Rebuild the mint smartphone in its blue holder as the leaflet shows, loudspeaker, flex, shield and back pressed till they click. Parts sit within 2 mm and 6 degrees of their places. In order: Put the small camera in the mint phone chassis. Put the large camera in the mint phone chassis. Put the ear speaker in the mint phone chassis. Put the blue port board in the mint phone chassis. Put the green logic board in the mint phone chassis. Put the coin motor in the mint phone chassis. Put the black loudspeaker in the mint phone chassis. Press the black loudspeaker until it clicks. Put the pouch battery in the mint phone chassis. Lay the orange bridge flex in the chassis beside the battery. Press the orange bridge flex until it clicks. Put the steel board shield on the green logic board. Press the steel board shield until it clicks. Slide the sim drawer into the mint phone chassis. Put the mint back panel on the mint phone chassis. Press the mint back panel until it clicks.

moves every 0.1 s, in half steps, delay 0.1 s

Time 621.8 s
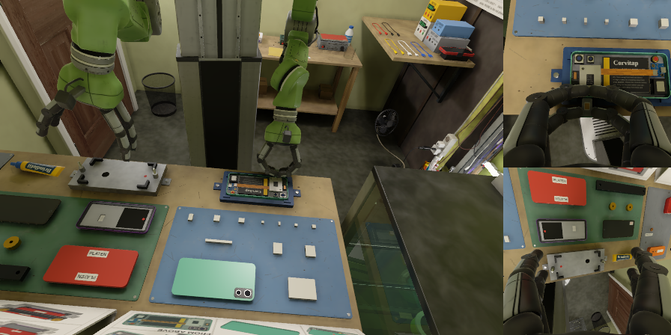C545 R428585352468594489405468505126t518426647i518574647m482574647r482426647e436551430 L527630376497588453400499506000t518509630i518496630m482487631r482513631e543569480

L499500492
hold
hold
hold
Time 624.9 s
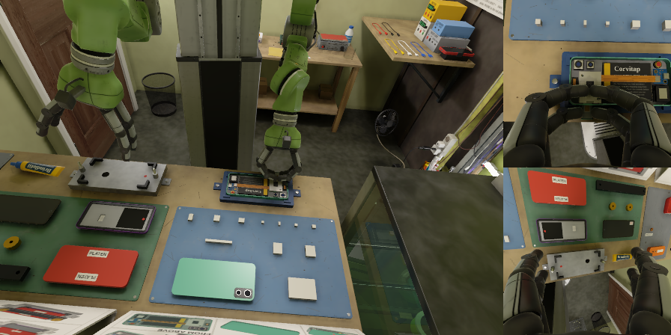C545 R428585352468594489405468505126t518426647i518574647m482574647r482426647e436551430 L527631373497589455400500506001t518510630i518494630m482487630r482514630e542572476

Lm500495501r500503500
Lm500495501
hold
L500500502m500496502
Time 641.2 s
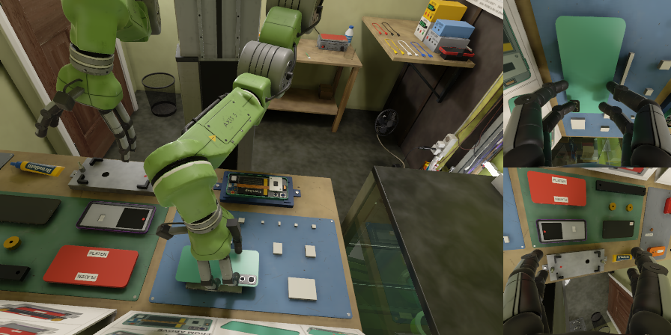C545 R428585351468594490405469505126t518426647i518574647m482574647r482426647e436551430 L498623312524597498505501600055t519535647i518464647m482475645r482526645e514562387

L533486589t500496499i500506499m500496500r500504500e531554578
L535492597t500497499i500505499r500504500
L535494601m500497500
L537498601t500494499i500509498m500502500r500498500
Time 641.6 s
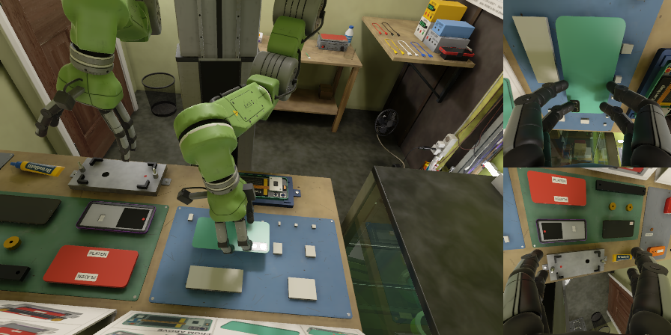C545 R428585351468594490405468505126t518426647i518574647m482574647r482426647e436551430 L505621331524597497505502600055t519536646i518464647m482471645r482529646e521573405

L537502601t500493499i500510498m500504499r500496499
L535506599i500511498
L534508595m500503500r500497500
L530510586502500502500
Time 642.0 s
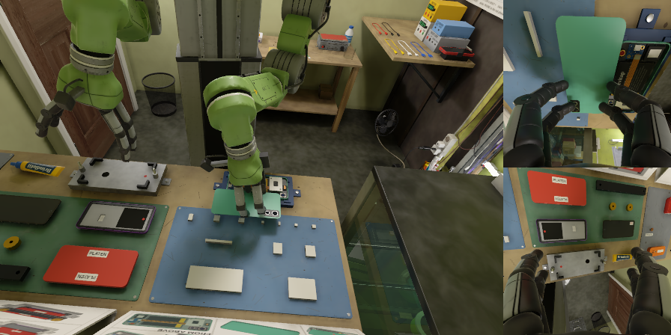C545 R428585351468594490405468505126t518426647i518574647m482574647r482426647e436551430 L512621352524597497505502600055t519536646i518464647m482474645r482526645e529577424

L526512572
L520516553t500494499i500509498m500499500r500501500
L513516534t500495500i500507499m500497501r500503501
L505510515t500496500i500506500m500495501r500504501
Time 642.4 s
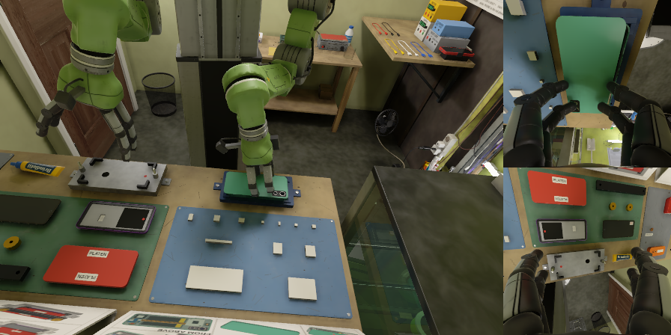C545 R428585352468594490405468505126t518426647i518574647m482574647r482426647e436551430 L517624365523597497505501600055t519536646i518464647m482475645r482526645e535578436

Li500505500r500504501
Lt500497499m500497500r500503500
Li500504499m500498500r500503500
Lt500496500i500506499m500501500r500500499
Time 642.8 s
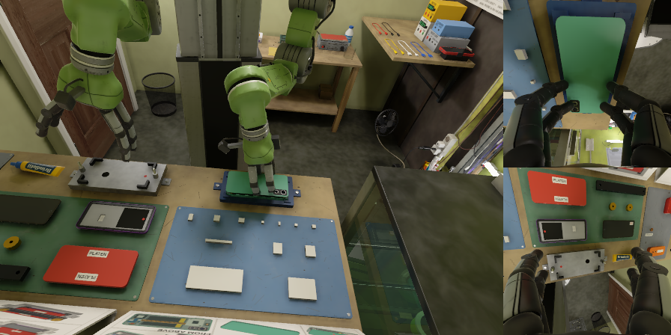C545 R428585351468594490405468505126t518426647i518574647m482574647r482426647e436551430 L518625366523597498505501600055t519536647i518464647m482470646r482530646e535578436

Lt500493499i500510498m500505499r500495499
L500502502i500511498
L502506502
L502506502t500494499i500509498m500500501r500499500
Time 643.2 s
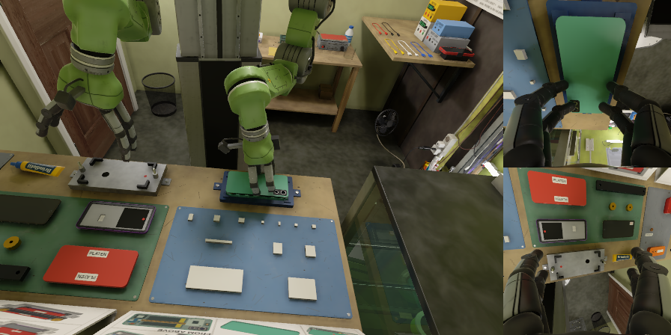C545 R428585351468594490405468505126t518426647i518574647m482574647r482426647e436551430 L518625366523597498505501600055t519536647i518464647m482475645r482526645e535578436

Lt500495500i500507499m500497501r500502501
Lt500496500i500506499m500496501r500504501
Lt500497499i500505499m500496500
Lt500497499r500503500
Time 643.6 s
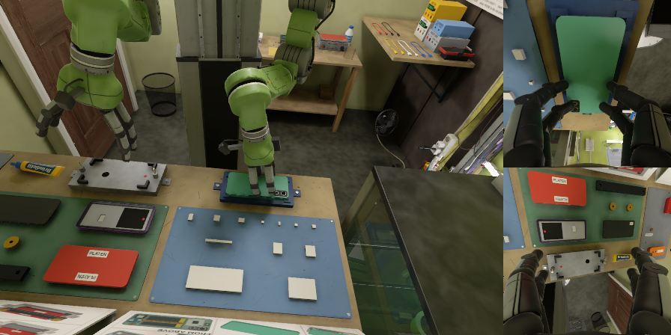C545 R428585351468594490405468505126t518426647i518574647m482574647r482426647e436551430 L518626366523597498505501600055t519536647i518464647m482472646r482528646e535578436

Lt500499499i500502499m500496500r500505500
L500500502t500504500i500496500m500491501r500510501
Lt500508500i500492500m500487500r500513500
Lt500509500i500491500m500488500r500511500
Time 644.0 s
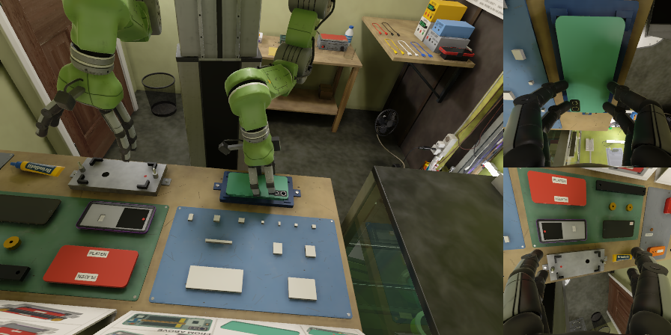C545 R428585351468594490405468505126t518426647i518574647m482574647r482426647e436551430 L518626366523597498505501600062t519540647i518461647m482462647r482538647e535578436

hold
hold
hold
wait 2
L500496502
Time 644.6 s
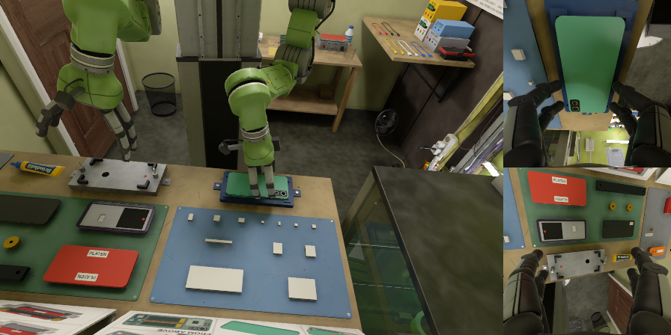C545 R428585351468594490405468505126t518426647i518574647m482574647r482426647e436551430 L518626366523597498505501600074t519545646i518455646m482455646r482544647e535578436

L500488502e500502498
L500480502e497500496
L500484500e497498496
L500492500e500498498
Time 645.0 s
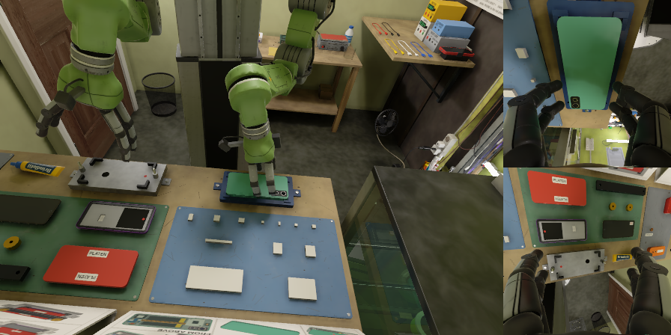C545 R428585351468594490405468505126t518426647i518574647m482574647r482426647e436551430 L518623366523597498505501600074t519545646i518455646m482455646r482544646e535578436

Le500500498
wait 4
L498500502
hold
hold
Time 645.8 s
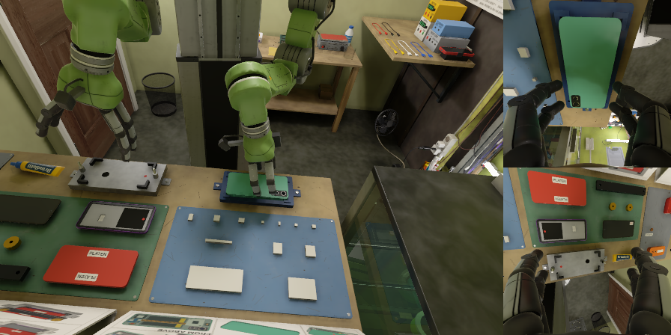C545 R428585351468594490405468505126t518426647i518574647m482574647r482426647e436551430 L518623366523597498505501600074t519545646i518455646m482455646r482544646e535578436

L496502503501500506500t500498500i500502500m500502500r500498500
L494502503500500512500t500492500i500507500m500508500r500493500
L494502501501500516500t500488500i500512500m500512500r500488500
L492504501501500516500t500488500i500512500m500512500r500488500
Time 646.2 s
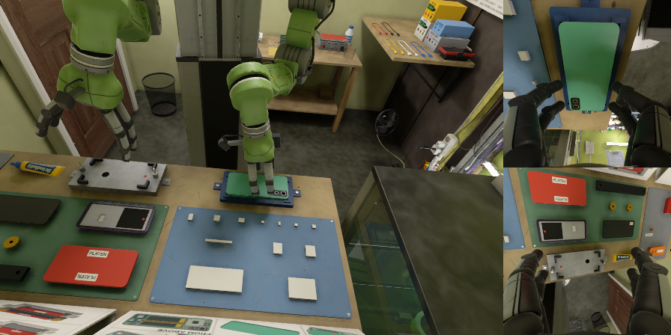C545 R428585351468594490405468505126t518426647i518574647m482574647r482426647e436551430 L517623367518598498505501600065t519540646i518459646m482460646r482540647e535578437

L492504501501500516500t500496499i500507499m500507499r500493499
L493504503501500516500t500483496i500524494m500524494r500476494
L493502503501500518500t500498500i500502500m500502500r500498500
L493504503501500516500t500488498i500516496m500516496r500484496
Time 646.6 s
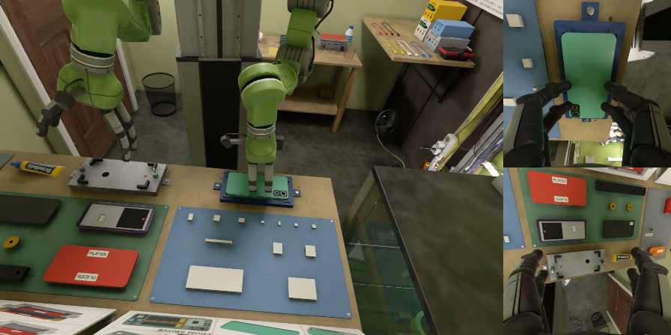C545 R428585351468594490405468505126t518426647i518574647m482574647r482426647e436551430 L515624367506600500505500600031t519525644i518478644m482478644r482522644e535578438

L496506501t500506502i500491503m500491503r500509503
L498510500i500492502r500508502
L500512500
L500512502
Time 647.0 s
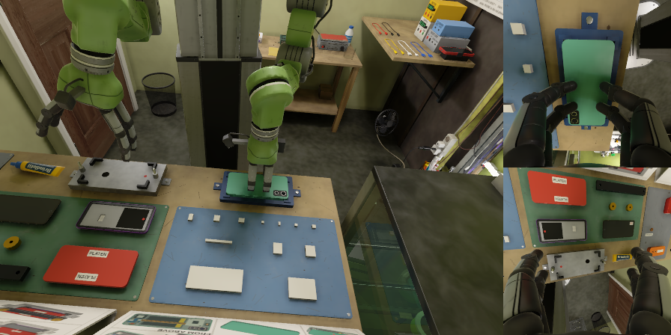C545 R428585352468594490405468505126t518426647i518574647m482574647r482426647e436551430 L514626367500600500505500600037t519527646i518474646m482475646r482525646e536579438

L500512502
L500516502500500502500
L500522502
L501528504i500498501m500498501r500501501
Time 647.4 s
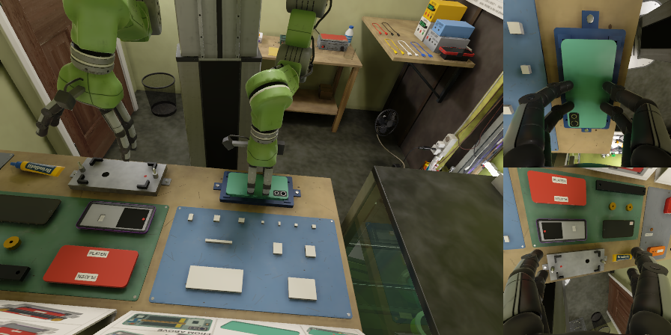C545 R428585352468594489405468505126t518426647i518574647m482574647r482426647e436551430 L514627366500600499505501600042t519530646i518472646m482472646r482530646e536579438

L501530504i500497501m500497501
hold
Li500496501m500496501
Lr500501502
L501526504t500503501i500491501m500491501r500505502
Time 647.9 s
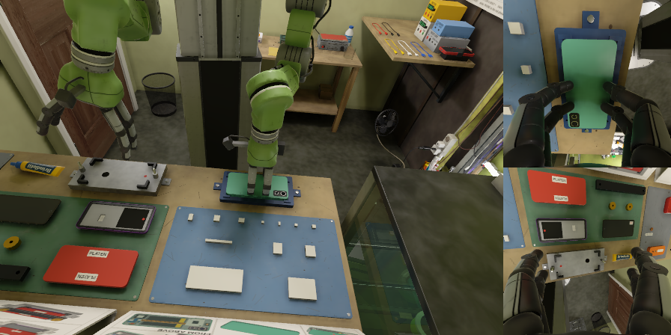C545 R428585352468594489405468505126t518426647i518574647m482574647r482426647e436551430 L514627366500600500505500600042t519530646i518472646m482472646r482530645e535579438

L501514504t500510501i500484501m500484501r500512502
L501496506500500500500t500519501i500476501m500476501r500520502
L502472510494500501500t500525500i500471500m500471500r500528501
L505450515485500505500t500513499i500482499m500482499r500523499
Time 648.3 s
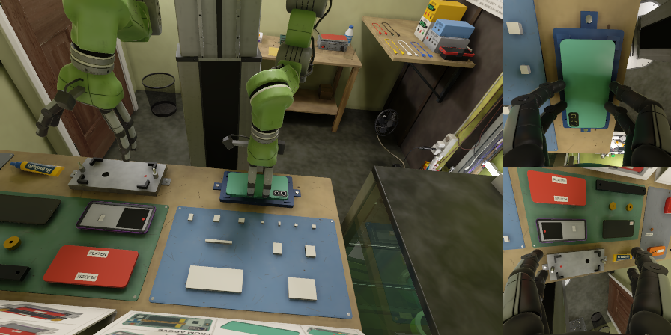C545 R428585351468594490405468505126t518426647i518574647m482574647r482426647e436551430 L514625367500600499505501600082t519548647i518450647m482450647r482547648e536579440

L508442529475500509500t500502500i500498500m500498500r500505499
L511444539469500510500t500496500i500506500m500506500r500495499
L512444543465500511500i500507500m500507500r500493500
Re500498500 L513446538465500511500i500504500e529488600
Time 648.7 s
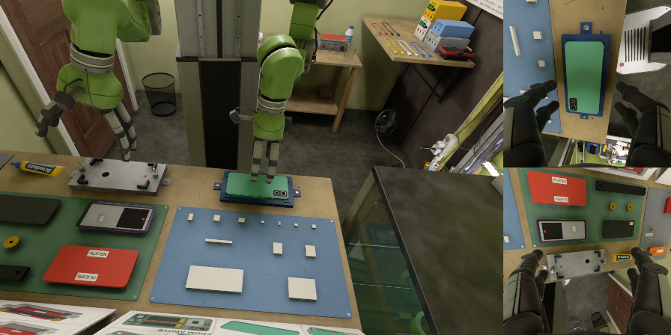C545 R428585352468594490405468505126t518426647i518574647m482574647r482426647e436551430 L515613373493597478504522597084t519549647i518449646m482449646r482551646e541577456

L511448535467500510500
L510454531471500509500
L506472519481500506500
L503490507
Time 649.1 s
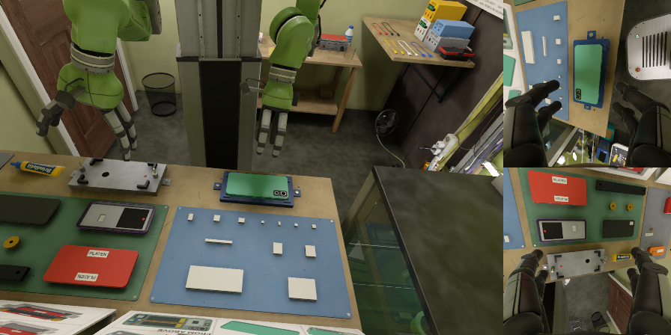C545 R428585352468594490405468505126t518426647i518574647m482574647r482426647e436551430 L517603379487590459502542591082t519549646i518451646m482450646r482549647e546572474

hold
hold
hold
hold
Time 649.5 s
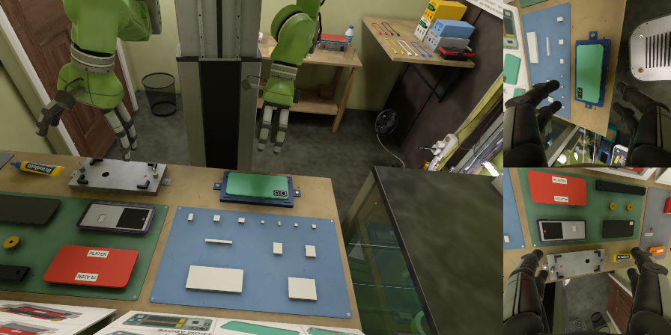C545 R428585352468594490405468505126t518426647i518574647m482574647r482426647e436551430 L518603379487590459502542591082t519549646i518451646m482450646r482549647e546572474

L498500500
hold
L500500500
hold
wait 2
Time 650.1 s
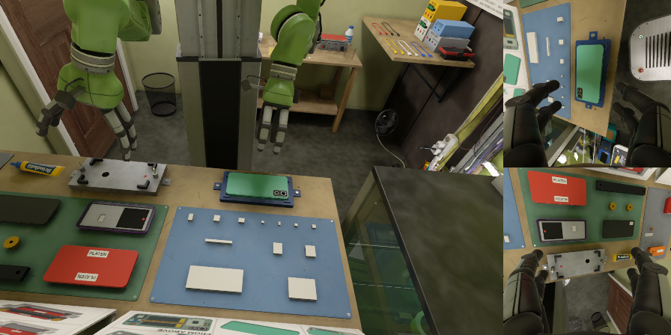C545 R428585352468594489405468505126t518426647i518574647m482574647r482426647e436551430 L517603379487590459502542591082t519549646i518451646m482450646r482549647e546572474

L495522487514500497500
L491542471527500493500
L489552461533500490500
L486554460534500487500
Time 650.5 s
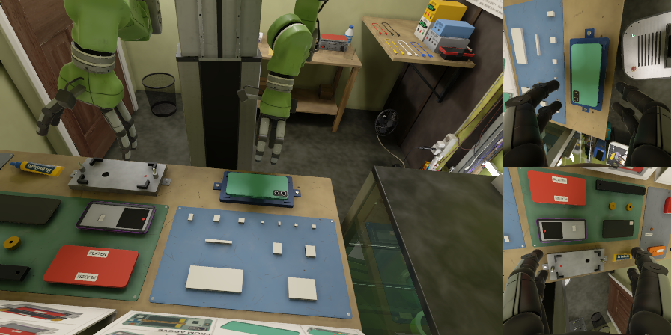C545 R428585352468594489405468505126t518426647i518574647m482574647r482426647e436551430 L516611374491596473503527596082t519549646i518451646m482451646r482549647e542576461

L487554462536500487500
L489552463535500489500
L493548473525500493500
L495540485515500495500
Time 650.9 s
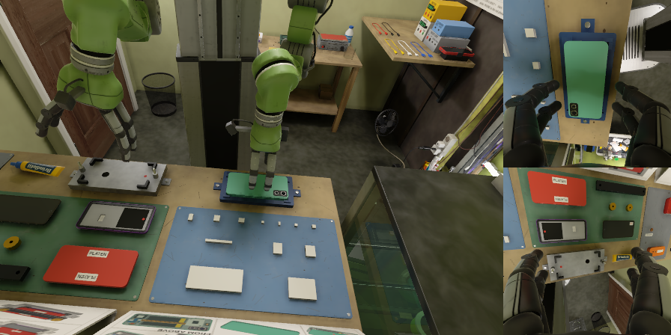C545 R428585351468594490405468505126t518426647i518574647m482574647r482426647e436551430 L514622367498600496505504600082t519549646i518451646m482451646r482549647e536578441

L497522494507500497500
hold
hold
L500500502
